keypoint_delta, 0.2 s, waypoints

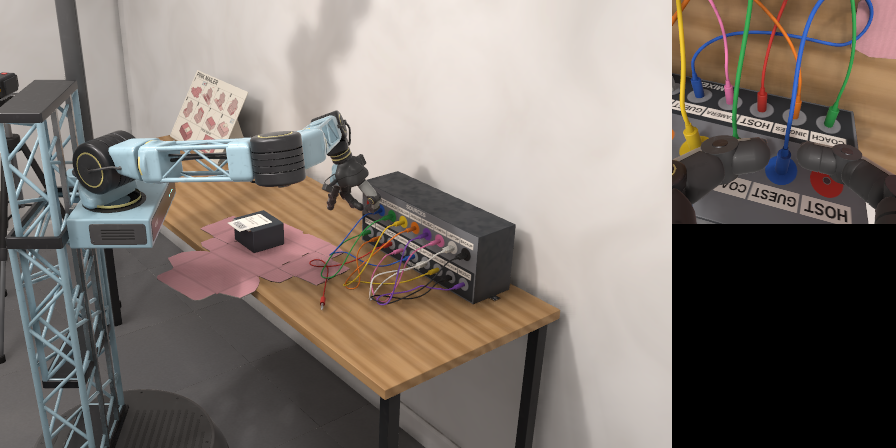R 86 960 2169, 38 92 7, -62 19 76, 20, tips 0 -23 158, 30 125 156, 0 20 160, -30 123 158. Base. Camera 1112, 0 42 91, 100 0 0

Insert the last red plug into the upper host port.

R473488481501499483504501496t500499500i500500500m500501500r500502499 B500500500
